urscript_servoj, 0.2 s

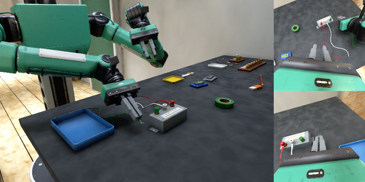R joints 84 16 -102 90 -158 73 96, 751 -7 48, 86 -4 -51, -5 -100 0, 3. L joints 47 39 -29 128 -133 101 20, 576 207 173, 63 -19 -75, -47 -86 -18, 20. Torso joints 579. Camera 1137 -294 301, -75 57 -35, 62 79 -4
servoj([1.4685, 0.2794, -1.7812, 1.5700, -2.7555, 1.2728, 1.6815]) # right
rq_move(248) # right
servoj([0.8257, 0.6835, -0.5096, 2.2413, -2.3128, 1.7583, 0.3508]) # left
rq_move(208) # left
set_torso([0.579])

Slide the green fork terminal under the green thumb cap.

servoj([1.4775, 0.2703, -1.7755, 1.6166, -2.7500, 1.2764, 1.6753]) # right
rq_move(255) # right
servoj([0.9781, 0.6480, -0.6952, 2.0943, -2.3609, 1.8015, 0.6345]) # left
